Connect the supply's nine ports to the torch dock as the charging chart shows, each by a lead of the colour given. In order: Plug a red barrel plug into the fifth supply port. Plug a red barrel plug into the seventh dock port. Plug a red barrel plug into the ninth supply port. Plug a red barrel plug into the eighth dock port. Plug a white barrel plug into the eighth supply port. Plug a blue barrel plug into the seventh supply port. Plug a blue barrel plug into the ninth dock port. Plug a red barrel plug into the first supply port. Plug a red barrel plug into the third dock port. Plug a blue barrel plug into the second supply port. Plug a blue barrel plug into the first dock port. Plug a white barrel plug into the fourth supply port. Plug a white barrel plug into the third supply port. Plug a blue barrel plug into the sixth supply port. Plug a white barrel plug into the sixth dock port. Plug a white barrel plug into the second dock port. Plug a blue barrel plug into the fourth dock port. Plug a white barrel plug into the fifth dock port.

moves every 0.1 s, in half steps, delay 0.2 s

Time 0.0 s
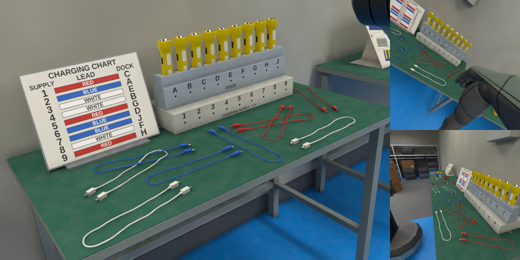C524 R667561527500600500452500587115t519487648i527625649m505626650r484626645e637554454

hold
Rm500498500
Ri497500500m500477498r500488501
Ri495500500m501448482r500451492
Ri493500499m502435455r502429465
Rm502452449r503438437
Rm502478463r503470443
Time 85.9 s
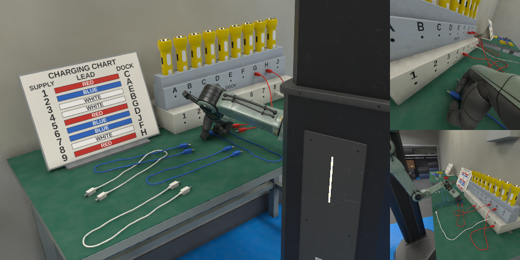C524 R505650578468590528564500576011t522536628i524578631m508553589r486548580e581611494

hold
Rt500503501i500497500
Rt500504501i500495500
Rt500504500i500495500
Rt500503500i501495500
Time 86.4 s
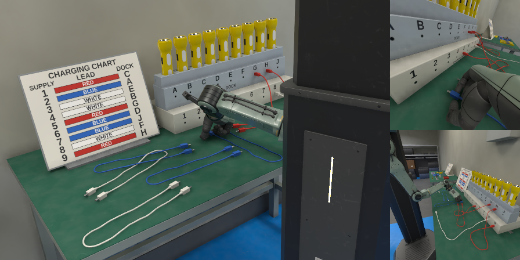C524 R505651578467590527564500577011t522535628i524578631m508553589r486548580e581611494

Ri501495500
Rt500502500i501495500
Rt500502500i501495500
Rt500501499i500497498
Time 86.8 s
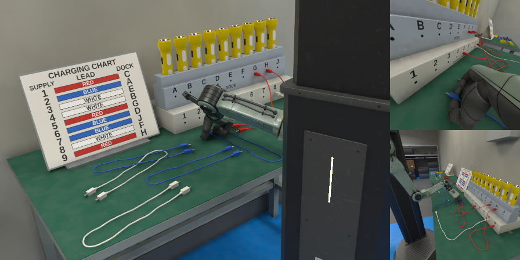C524 R505651578467590527564500577003t523539629i524571631m508553589r486548580e581611494

Rt501509495i502491494m500500498r500500497
Rt502516492i503485490m500500496r500500496
Rt501513494i502488493
Rt501509497i502491496m500500496r500500496
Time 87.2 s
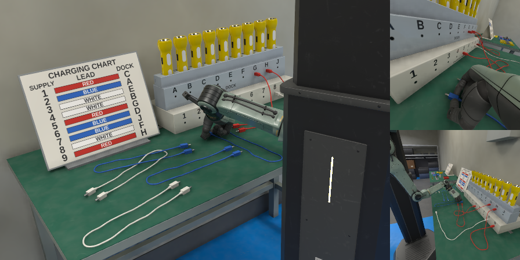C524 R505651578468591527564500577001t523541628i525568630m508553588r486548578e581611494

Rt501508497i502491496m500500496
Rm500500496r500500497
Rm500500496r500501497
R502488499
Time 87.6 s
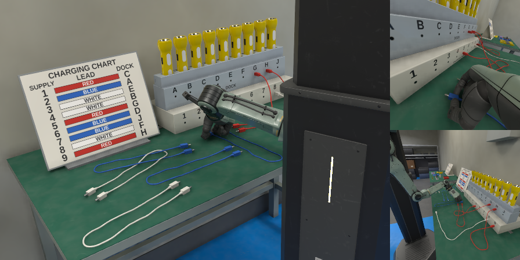C524 R505651578467591527564500577000t522541628i525568631m508553583r486548574e581611494

R504462501m500500496r500501497
R518438511
R542420526t501509496i501490494m500501497r500501497
R568420541t502512495i502488493m500501498
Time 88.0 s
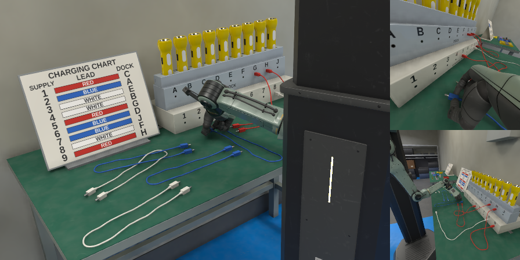C524 R506645578467590527564500577000t522541628i525568631m508553579r486550571e581611494

R591442554t502514494i502486492r500501498
R605466565t503516493i503485491r500501499
R611486571t503518491i504483489
R612498573t503519489i504481487
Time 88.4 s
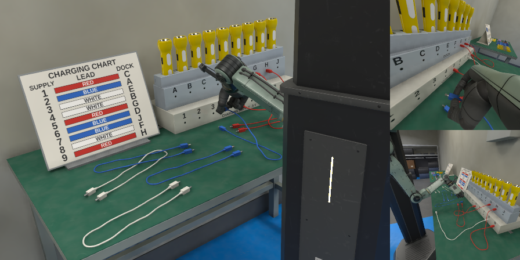C524 R519631586467590527564500577001t522541628i525568631m508554576r486551568e585612496

R610510573
R607516577502508499500t503519490
R604524580502516499500
R596530582501526497500
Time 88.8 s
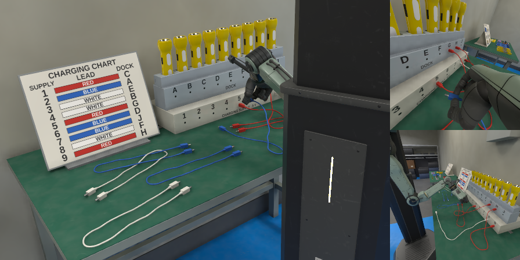C524 R547631604467591527564501576000t522541628i525568631m508554576r486551568e594613497

R586534590501534497500
R568536593502536499500
R540536590502532499500t503520489i503479487
R515532577501524497500
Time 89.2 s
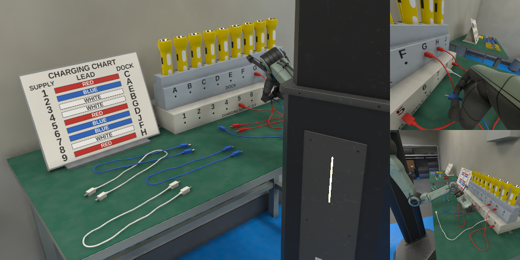C524 R567637624473591533578501562000t522541628i525568631m508554576r486551568e595611506

R495524556501514497500
R488514533
hold
R497500503t503520490i503480487
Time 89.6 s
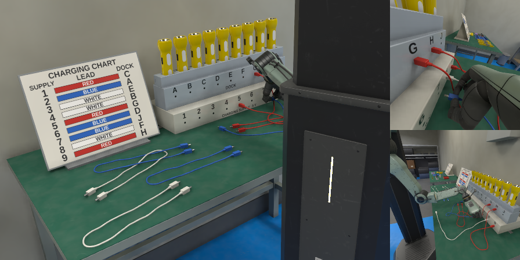C524 R570644639479591536587500550000t522541628i526567631m508554576r486551568e591606520

Rt502516492i502484490m500501499r500501499
Rt502512495i502487493m500501498r500501498
R498500501497504499500t502510496i502489494r500501499
R495498504492510496500m500499500
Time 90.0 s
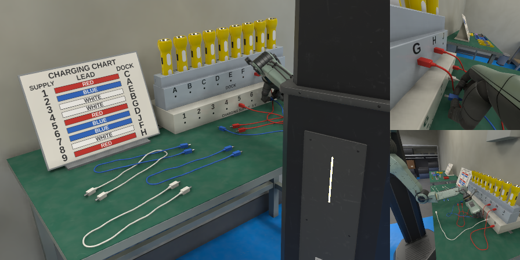C524 R570644640479591537587500550001t521541628i525568632m508554575r486552567e590605521

R494496506492510494500r500500501
R494498506t502512495i500488493
R496500506t502511496i500489494
R496498506
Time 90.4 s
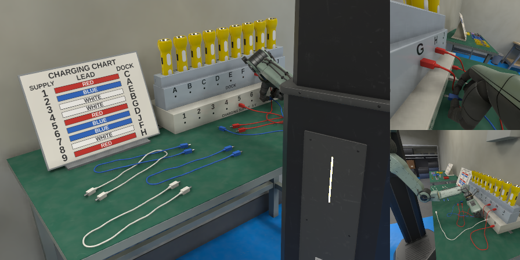C524 R569644641484593534589500545000t522541628i527567632m508554575r486552567e587602525

R496498506
R496500506
R496500506t503512495i502487493
Rt503514493i502485491m500500501
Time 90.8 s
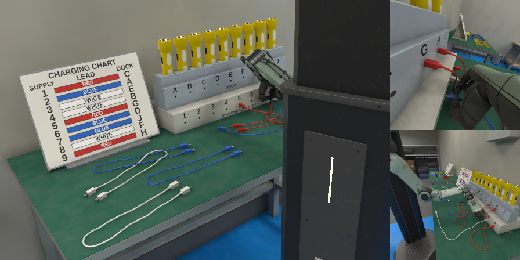C524 R568643642484593534589500545000t521541629i525567632m508554575r486552567e586601527

Rt503516492i502484490
Rt503518491i501482488
Rt503520490i500480487
R499502503t504522488i503478485
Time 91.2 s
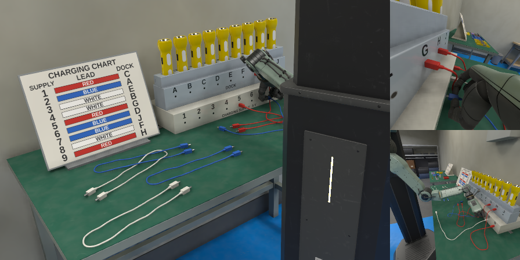C524 R568643642483593534589500545000t521542628i527567632m508554576r486552567e586601527

hold
hold
R500502500497500499500
hold
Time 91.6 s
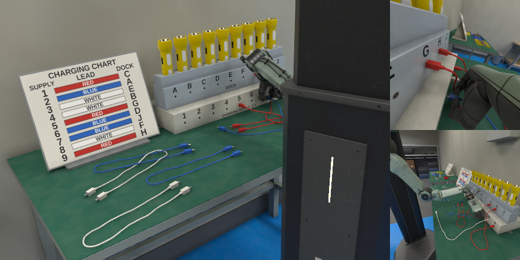C524 R568643643483593534589500545000t520542629i525568632m508554576r486552567e586601527

hold
hold
hold
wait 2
R492502509503498501500
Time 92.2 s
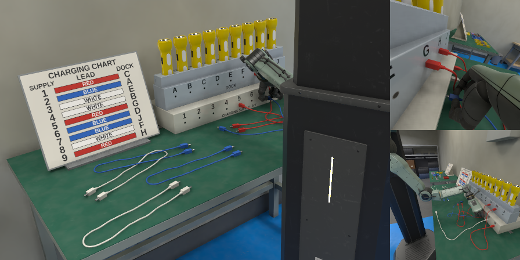C524 R568643642484593533589500545000t520542629i524567632m508554576r486552567e586601528

R486500515503496501500
R486498515
R486498515
R486500515
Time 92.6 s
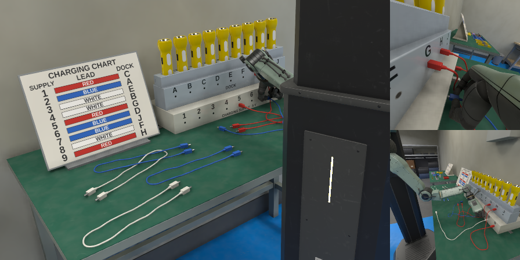C524 R567644643483593534589500546000t519542628i524568632m508554576r486552567e586601528

R487500517
R489500512
R488498514
R486500515
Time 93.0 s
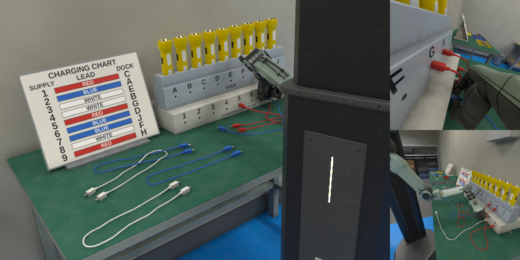C524 R566643645483593534589500546000t518542628i524568632m508554576r486552567e585600529

hold
R492502507
R496500501
R497502499
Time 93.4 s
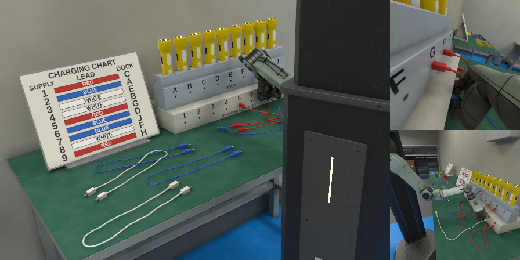C524 R566643645483593534589500546000t517542628i524568632m508554576r486552567e585599530

hold
hold
R498500501t507519490i504480486m500500501r500499501
R500500500t506509496i502491493m500499506r500498505
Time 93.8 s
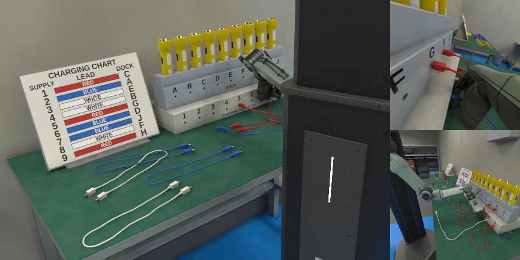C524 R566643645483592534589500546000t517542628i524568632m508554576r486552567e585600529

Rt505496501i500505497m500499510r500498508
Rt504492502i498510498m500501509r500497511
Rt503491502i498511499m500500508
R502496499t501499500i499503500m500500503
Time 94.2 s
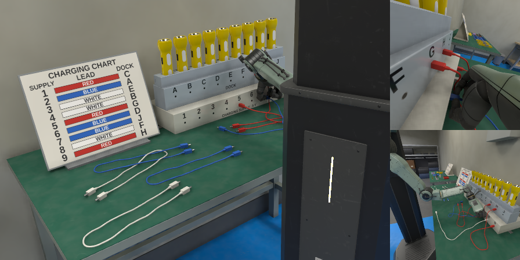C524 R566644644483592534589500546000t519542628i525569631m508553581r486550571e585600529

R505478490t500500499i500501500m500500502
R508456479501496502500t500499499i500501500m500500501
R503442465503486501500
R500436456503476501500t500498500
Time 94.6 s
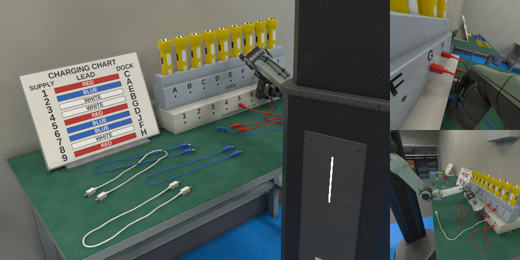C524 R567640643482592534588500547009t522537629i523577630m508553588r486548579e586600528

R491436446501468502500
R475442435501458502500
R461452426503450501500
R446466417501450504500
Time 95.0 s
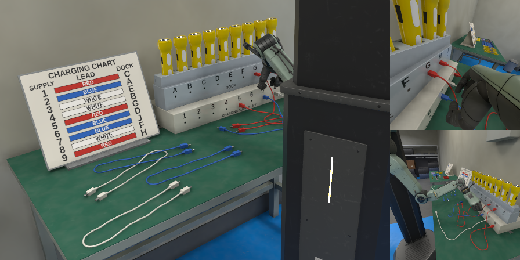C524 R565626632475592531577500564013t522534629i523579630m508553589r486548579e590606520

R430478407501454504500
R419492406501468502500
R415506406
R411522409498496501500
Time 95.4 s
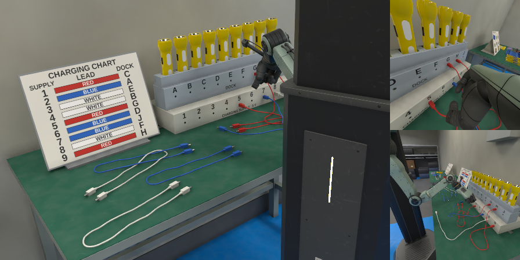C524 R552619613464591522551499586013t522534629i523579630m508553589r486548579e594611507

R413532413
R416546418
R423558424499498503500
R439568442
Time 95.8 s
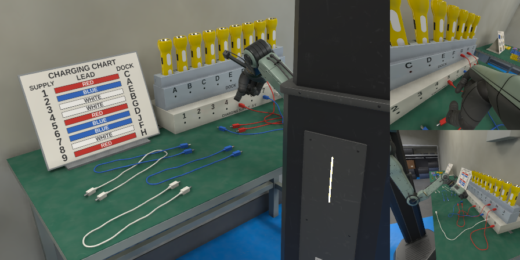C524 R533624593464591521548499588013t522534629i523579630m508553589r486548579e593613496

R460572461
R478562478
R491544490
R497524497
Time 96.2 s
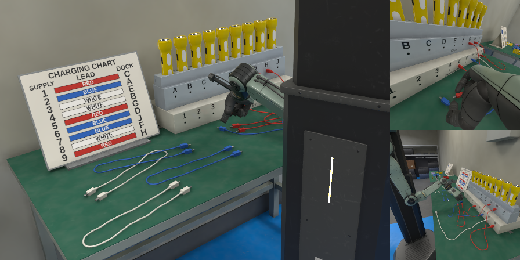C524 R521639582463591521548499588013t522534629i523579630m508553589r486548579e595614490

hold
hold
hold
R494504508
R489508518
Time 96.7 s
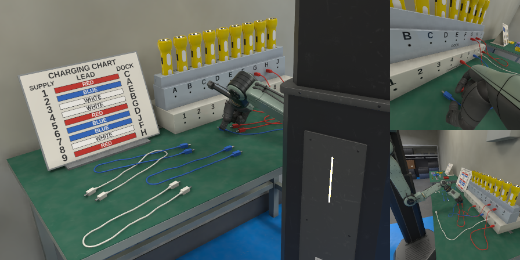C524 R520643581463590520548500588013t522534629i523579630m508553589r486548579e596614489

R486518521
R485526520
R490528514
R496526506500502500500t500501500i500499500
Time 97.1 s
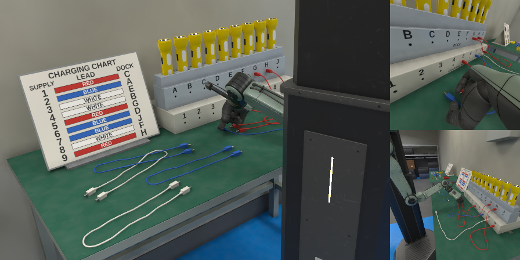C524 R518645584463590520548500588013t522534629i523579630m508553589r486548579e593614491

R497516499t500502499
R496506495t500505499i500496499m500500498r500501498
Rt501507498i501494498m500500496r500500496
hold
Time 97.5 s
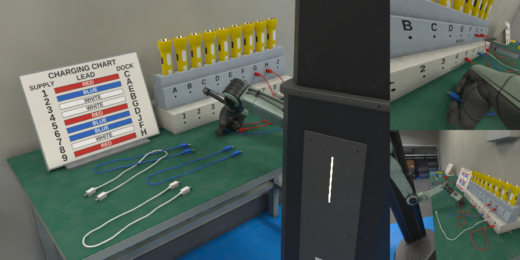C524 R516650586463591521548500588012t522535629i523578630m508553589r486548579e592614492

Rt500497501i500500501m500499502r500500502
Rt499499502i500499502
Ri500497502
Rt499503500
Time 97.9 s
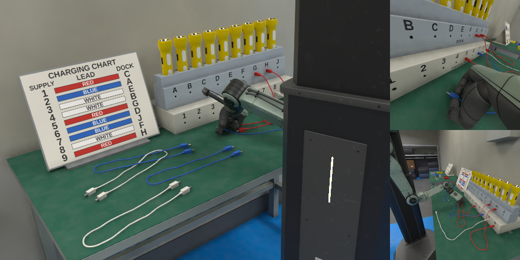C524 R516650586463591521548499588004t523541627i524573629m508553587r486548576e592614492

Rt500505500i500495500
Rt500505500i500495500
Rt501502499i501496498
Rt501509495i502490494m500501497r500500498
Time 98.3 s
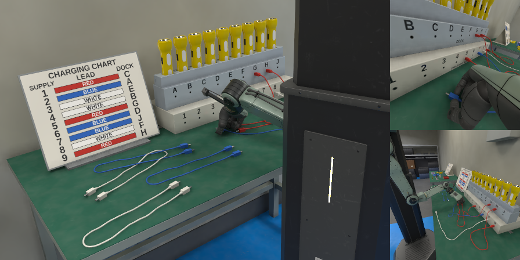C524 R516650586463591521548499588002t522540629i524571631m508552589r486549579e592614492

Rt503517490i504483489m500500496r500500496
Rt503519489i504482488
Rt503520489i504480488m500500496r500500497
Rm500500496r500500497
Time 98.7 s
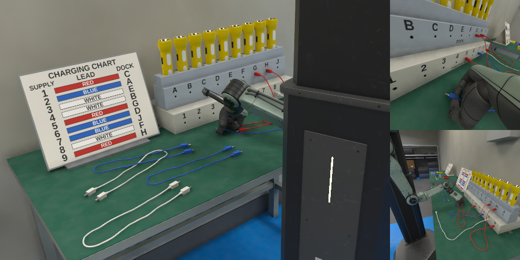C524 R516650586463591521548499588000t522542628i524569630m508553587r486549578e592614492

Rr500500497
Rm501500496r500501497
Rr500501497
hold
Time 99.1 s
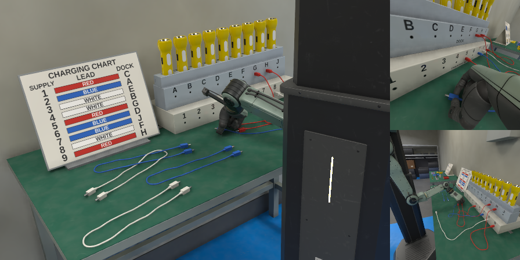C524 R516650586463591521548499588000t521542628i525569631m508553583r486549574e592614492

R502504499498500501500t503513493i502487492
R502502499t500503499i500497499m500500501r500500501
R500500500t500499500i499500500
Ri500501500
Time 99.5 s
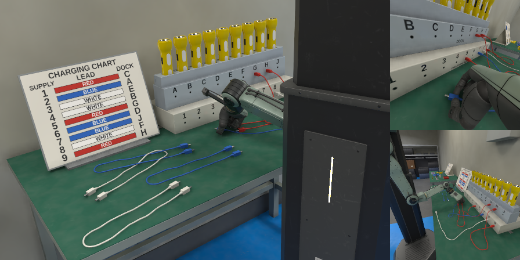C524 R516650586463591520548500588000t521543628i525569631m508553580r486550571e592614492

Rt500499500
Rt500499500i500501500
Rt500496500i499504500
Rt501492501i499508499m499500503r500499503
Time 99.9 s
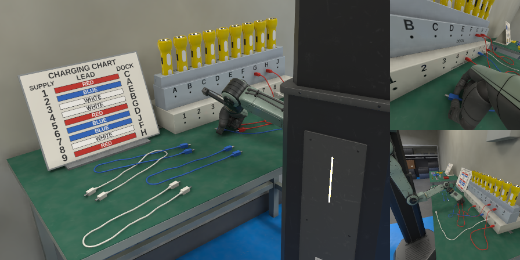C524 R516650586463591520548500588002t521541628i525570632m508553581r486550572e592614492

Rt502494500i499507499m499500504r500499505
Rt501498500i499503499m499500505r500499506
R499502498t501502500m500500506r500499505
R497502490t500502500m500501506
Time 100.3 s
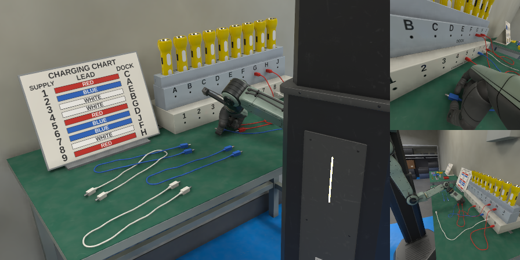C524 R516650586463591520548500588011t521534629i524577631m508553583r486549574e592614492

R493504485i500499500m500501507
Rm500501506
hold
Rt500499500m501500500
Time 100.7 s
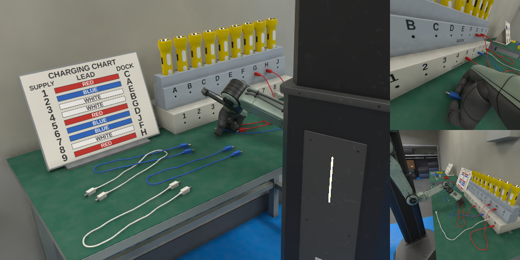C524 R515650584463591520548500588010t522536629i524578631m507553591r486548579e592614491

Rt500503500i500496500m500500497
Rt500502499i500497499m500499496
R501506497t501509496i501491496m500499496r500501498
Rt502515493i503486493m500499496r500500496
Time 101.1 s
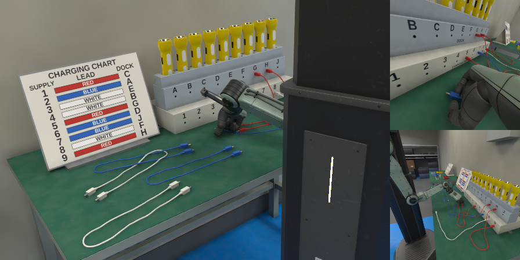C524 R515650584463591521548500588010t522536629i524576631m508553593r486548579e592614491

Rt502516493i503486493m500499496
R500504500t501511496i502489495m500500496r500500497
Rt501514493i502486492m501500496r500500497
Rt501515492i502485491m501500496r500501497
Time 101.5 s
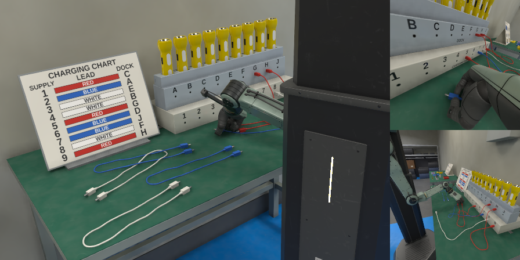C524 R515651584463591520548500588000t523542626i525571628m508552588r486548577e592614491

Rt502517491i504482490m500500496r500501497
Rm500500496r500501497
Rm500500496r500501497
Rt502518491m500500496r500501497
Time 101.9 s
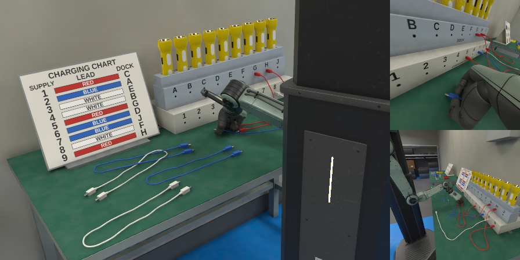C524 R515651584463591520548500588000t523543627i524571629m508552583r486549573e592614491

Rr500501497
Rm500501498r500501498
hold
R502492499
